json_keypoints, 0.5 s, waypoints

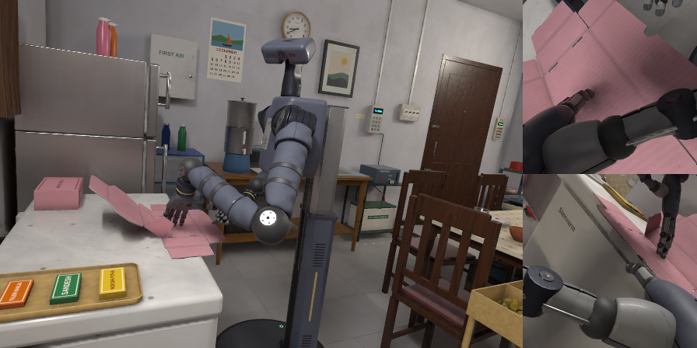R 195 -63 797, 17 21 -96, 60 75 27, 96, tips 122 1 32, 27 143 96, 5 153 102, -17 145 98, -39 125 83. L 386 188 871, 0 30 -95, -27 92 29, 96, tips 122 -1 32, 27 -144 97, 4 -155 100, -18 -144 97, -39 -119 90. Base. Camera 313 1218 1281, -15 -97 -19, -99 13 10
{"right": {"points": [173.9, -88.8, 912.7, 159.7, -106.7, 781.4, 229.8, -19.9, 813.3], "thumb": [121.7, 0.9, 31.6], "index": [26.7, 143.4, 96.4], "middle": [4.6, 153.5, 102.2], "ring": [-17.5, 144.9, 97.6], "little": [-38.8, 124.6, 83.5]}, "left": {"points": [386.1, 151.5, 985.2, 370.0, 241.1, 887.8, 401.8, 134.9, 853.8], "thumb": [122.1, -1.3, 32.1], "index": [26.7, -143.6, 96.8], "middle": [4.2, -154.6, 100.5], "ring": [-18.1, -144.4, 97.3], "little": [-39.2, -118.9, 90.1]}, "base": [0.0, 0.0, 0.000]}

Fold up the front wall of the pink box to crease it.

{"right": {"points": [174.0, -88.7, 912.2, 159.7, -106.8, 780.9, 229.8, -20.0, 812.5], "thumb": [121.7, 0.9, 31.5], "index": [26.7, 143.2, 96.3], "middle": [4.5, 154.2, 101.4], "ring": [-17.6, 145.3, 97.4], "little": [-38.8, 124.8, 83.5]}, "left": {"points": [381.6, 160.0, 969.1, 365.3, 249.8, 872.0, 397.2, 143.6, 837.8], "thumb": [121.9, -1.1, 30.9], "index": [27.1, -143.3, 96.9], "middle": [4.8, -152.4, 103.1], "little": [-39.7, -120.3, 87.4]}}
